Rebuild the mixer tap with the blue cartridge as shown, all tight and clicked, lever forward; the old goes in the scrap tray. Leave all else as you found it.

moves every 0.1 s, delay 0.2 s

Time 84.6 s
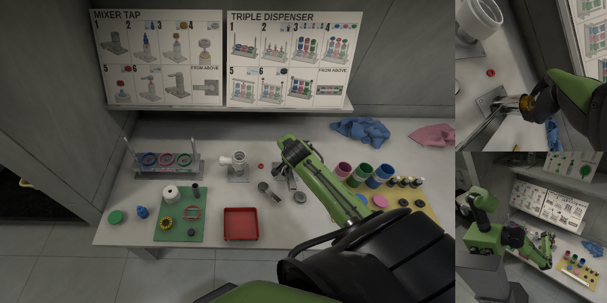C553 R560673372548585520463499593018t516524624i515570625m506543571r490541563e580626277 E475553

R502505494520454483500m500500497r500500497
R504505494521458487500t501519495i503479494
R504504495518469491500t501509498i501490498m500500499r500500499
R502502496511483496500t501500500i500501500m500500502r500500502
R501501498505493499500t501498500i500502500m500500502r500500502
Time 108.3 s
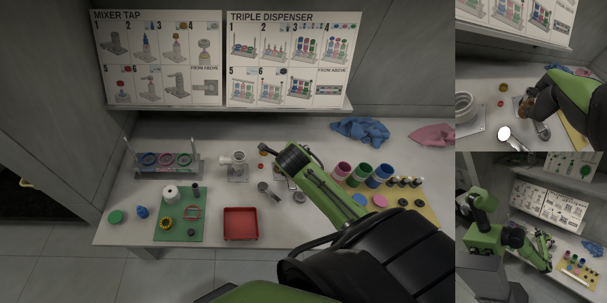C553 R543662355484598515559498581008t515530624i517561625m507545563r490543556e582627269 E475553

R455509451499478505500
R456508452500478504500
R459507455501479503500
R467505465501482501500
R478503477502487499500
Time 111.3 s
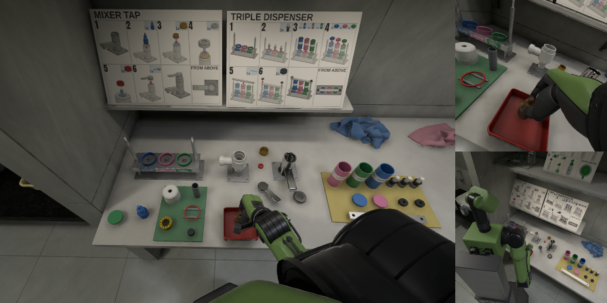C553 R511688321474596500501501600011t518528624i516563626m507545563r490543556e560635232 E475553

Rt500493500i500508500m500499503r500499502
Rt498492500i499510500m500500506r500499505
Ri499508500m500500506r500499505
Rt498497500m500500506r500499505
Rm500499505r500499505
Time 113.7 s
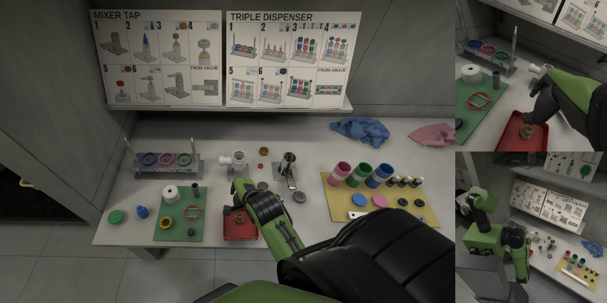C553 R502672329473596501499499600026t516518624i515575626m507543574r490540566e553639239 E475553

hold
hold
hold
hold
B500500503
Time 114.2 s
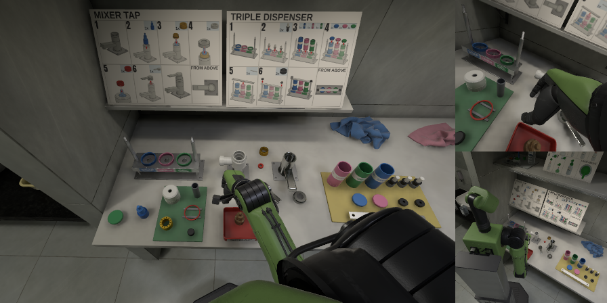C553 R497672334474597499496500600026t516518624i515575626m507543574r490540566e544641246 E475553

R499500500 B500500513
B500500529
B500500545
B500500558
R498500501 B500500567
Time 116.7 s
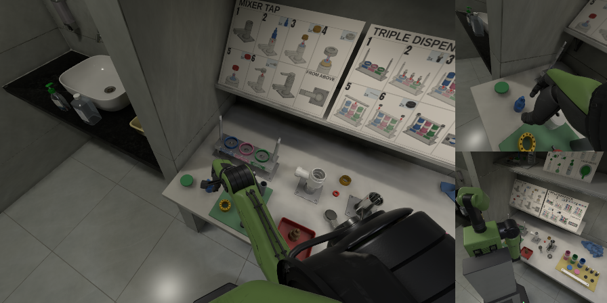C553 R487675347474597498491500600026t516518624i515575626m507543574r490541566e535642257 E475553

hold
R500500500
hold
R500502500
R500510500
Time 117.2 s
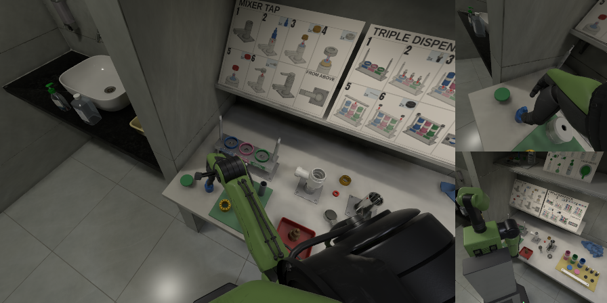C553 R483675352474597497490500599026t516518624i515575626m507543574r490541566e531642264 E475553

R500519500
R499525501
R499526502
R499522501
R500515500
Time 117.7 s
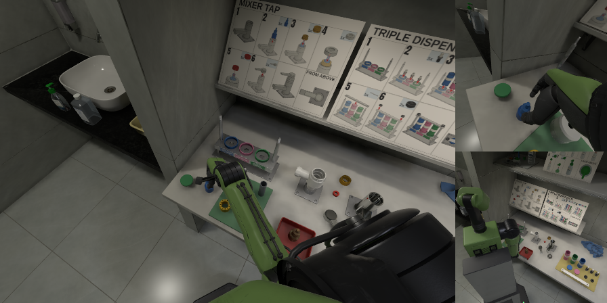C553 R483683353474597497490500599026t516518624i515575626m507543574r490541566e531642264 E475553

R500508500
R501503500
hold
hold
Rt500504500i500495500
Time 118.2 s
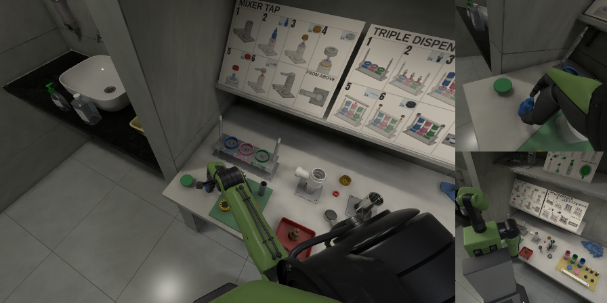C553 R483689353474597497490500599026t516518624i515575626m507543574r490541566e531642264 E475553

Rt499512500i500487500
Rt499512500i500487500
Rt500511500i500493500
Rt500504500i500495500
Rt500505498i501490497
Rt501513496i503482494m500500497r500500497
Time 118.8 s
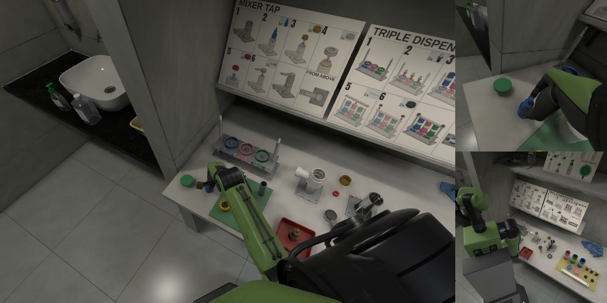C553 R483689353474597497490500600010t515529625i515564626m507543574r490541566e531642264 E475553

Rt502516494i504481493
R499499500t502519493i503482493m500500497r500500497
R499495500t502521493i502481493m500500497r500500497
R500491500i502480492m500500497
R500486500t502514496i502486495m500500497r500500497
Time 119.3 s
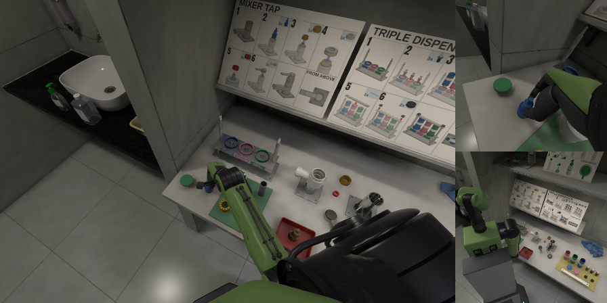C553 R483689353474597497490500599008t515529624i517561626m507543571r490541563e531642264 E475553

R500483500t502509498i501492498m500500497r500500497
R499481500m500500497
R499482500m500500497r500501498
R500489500m500500497
hold
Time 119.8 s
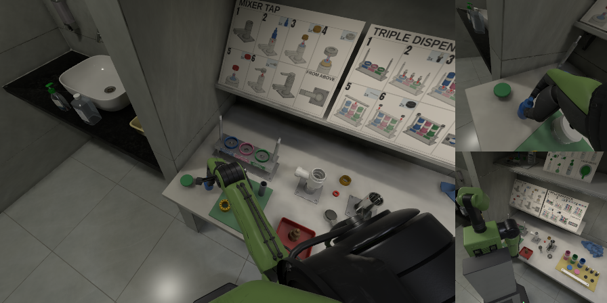C553 R483682353474597497490500600009t515529624i515562626m507544566r490541558e531642264 E475553

R500499500i502490497m500501498r499501499
hold
R499498500
R500490500
R501479500499501500500
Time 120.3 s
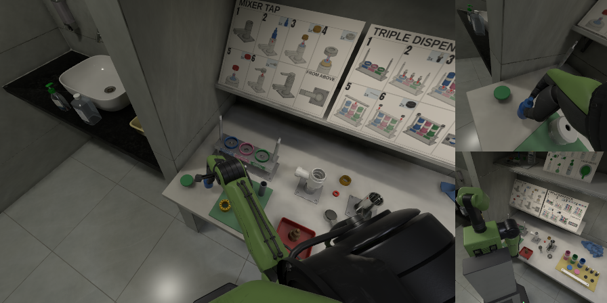C553 R483679353474597497490500599009t515529624i516562626m507545563r490542556e531642264 E475553

R505464500498504501500
R509453502499506502500
R519448506501508501500t501510497r500501499
R530451510503510499500t501512497i501488496
R542460512503511496500t502515496i502485495
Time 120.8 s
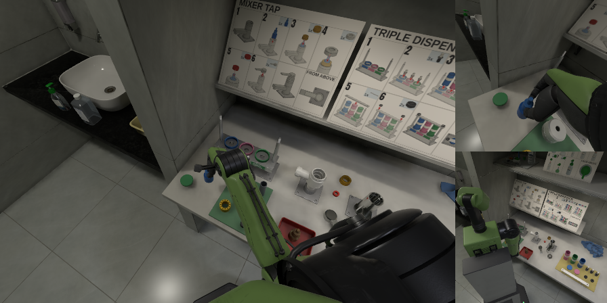C553 R485662354472596498496501600009t515529624i516562626m507545562r489542556e533641269 E475553

R550469512502513494500t502516495i502483494
R556480511500515492500t502519494i503482493
R558488510499517491500t503520493i504480492
R560494509498519491500
R561499507497521492500
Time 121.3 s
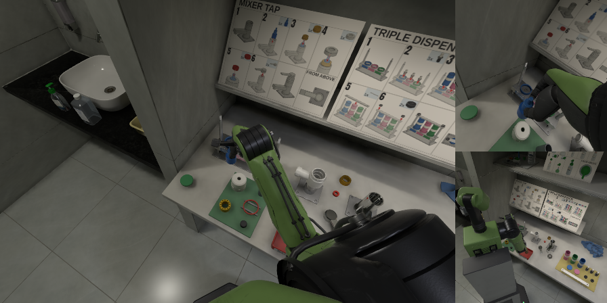C553 R507646359480598506516497599008t515530624i515561625m507545562r489543555e548638278 E475553

R563503504497524493500
R562504503498526494500
R558502507500529496500
R551500512502530499500
R538497517506529504500
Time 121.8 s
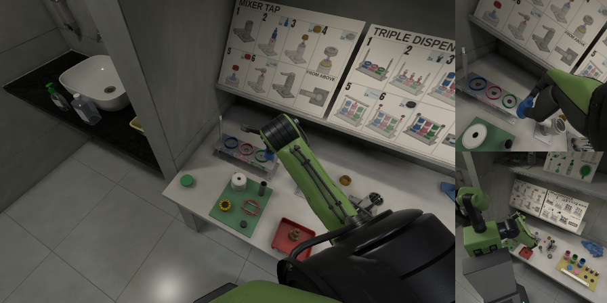C553 R539646362495600506553497585008t515530624i518561626m507545562r489543555e570629284 E475553

R526495519509528507500
R519496516509527508500
R516499511507525508500t503517495i501483493
R513500505504519505500t503515496i500485495
R510500502502513503500t502508498i499491497
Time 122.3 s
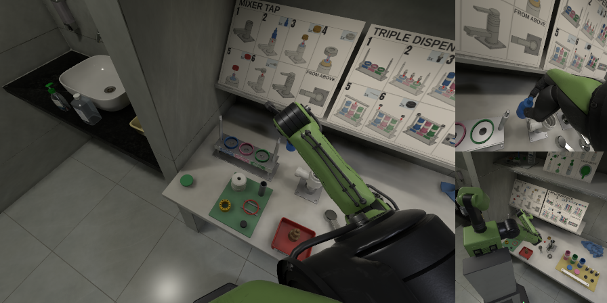C553 R557645370494598519589497546008t515530624i518561626m507545562r489543555e577622290 E475553

R506499500501507501500
R502499500
hold
hold
hold
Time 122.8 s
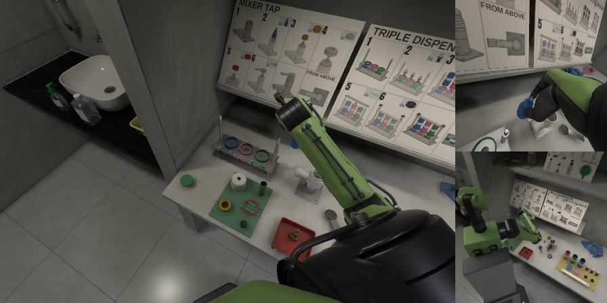C553 R561645372493597525597500526009t516529624i515562625m507545562r489543555e576621292 E475553

B500500493
B500500479
B500500462
R501500499 B500500448
R502500499 B500500438
B500500430
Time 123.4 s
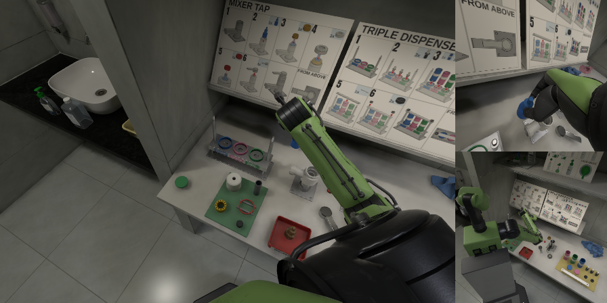C553 R561645372493597525596500526009t516529624i515562625m507545562r489543555e577621292 E475553

B500500426
B500500426
B500500429
B500500436
B500500447
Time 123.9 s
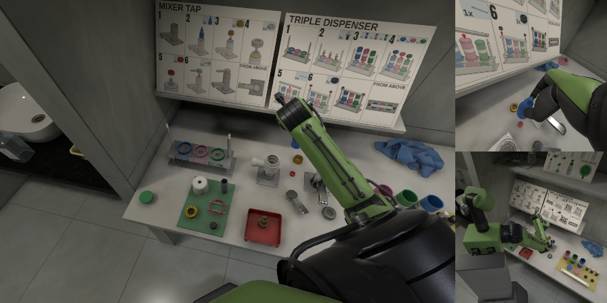C553 R561645372493597525596500526009t516529624i515562625m507545562r489543555e577621292 E475553

Rt500509498 B500500460
B500500474
R499499500
R498499500
hold
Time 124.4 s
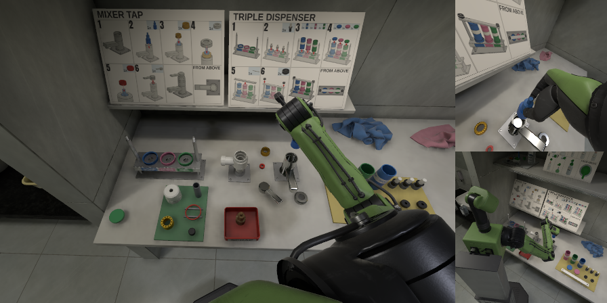C553 R561645372493597525596500527009t516529624i515561625m507545562r489543555e576621292 E475553

hold
hold
hold
R500508500500497500500
R499517500500494500500
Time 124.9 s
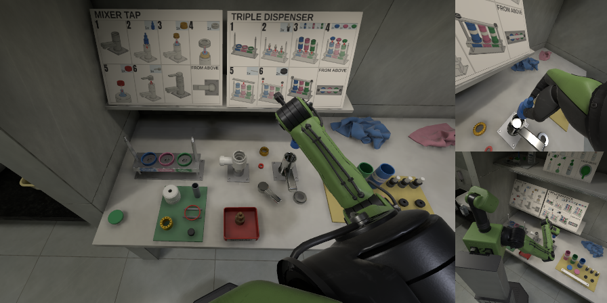C553 R561645372493597525596500527009t515529624i515561625m507545562r489543555e577621292 E475553

R500527500500492500500
R501531500500492500500
R501528499500492500500t500510497
R499520500501493500500t500513496i502488496
R499510500501495500500t501515496i503486495
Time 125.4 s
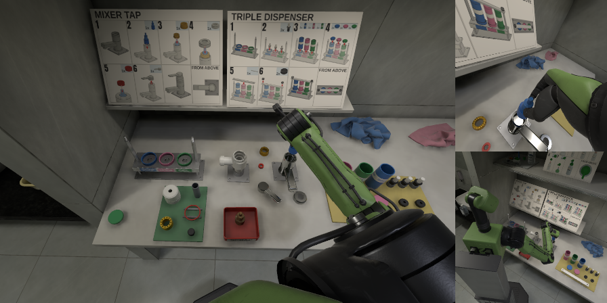C553 R561655372491597523593500536009t515529624i515561625m507545562r489543555e578623287 E475553

R499504500t501509498i502491497
hold
hold
R499504500500498500500
R498509499500496500500
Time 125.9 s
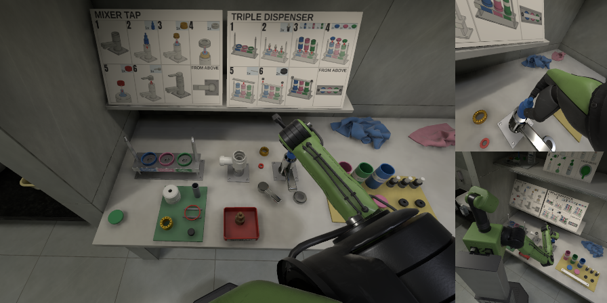C553 R561661372489597523590500543009t514529624i516561625m507545562r489543555e579624284 E475553

R499512499500495500500
R500511500500495500500
R500513500500495500500
R500515500500495500500
R500517500500494500500
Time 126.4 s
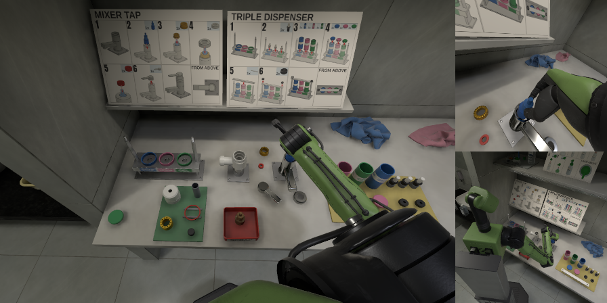C553 R561665372488597523587500549009t514529624i516561625m507545562r489543555e579625282 E475553

R500516500500494500500t502507498i500493498
R500510499t501502500i500498500
Rt500499500i500501500
Rt499498500i500502500
Rt499497500i500503500
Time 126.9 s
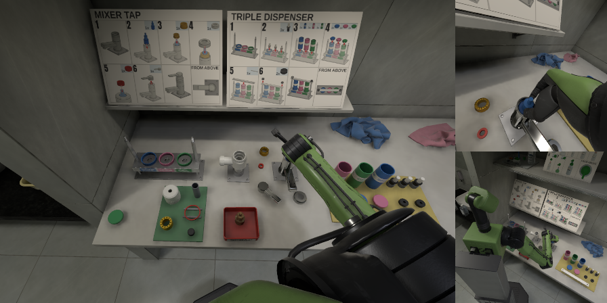C553 R561673372486597521583500556010t515529624i515562625m507545562r489543555e579626280 E475553

Rt500496500i501504500
Rt500491500i500510500m500499505r500498504
Rt501493500m500499506r501497506
Ri499507500m499500506r501498507
Rm499500506r500499506
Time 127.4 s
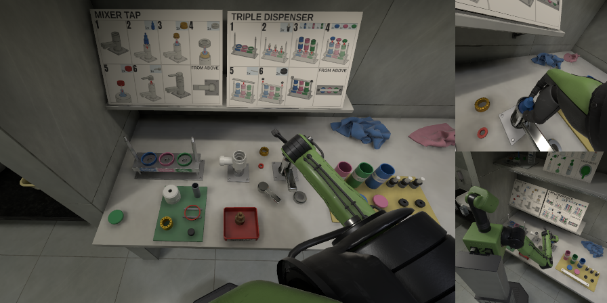C553 R561673372485597521583500556021t514521624i516571626m507544565r489542558e579626279 E475553

Rm500500506r500500504
Rr500500503
Rm500500502
hold
hold
R500491500500503500500
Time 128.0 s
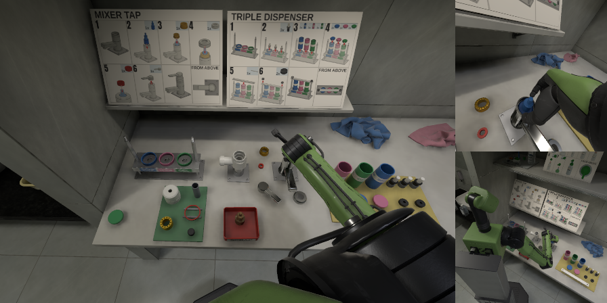C553 R561673372485597521583500556026t515518624i515575626m506544574r490540566e579626280 E475553

R499482500500506500500t500496500i500504500
R498477502500505499500t500495500i500505500
R497479503498501497500
R492488508496490494500
R486499513493479492500
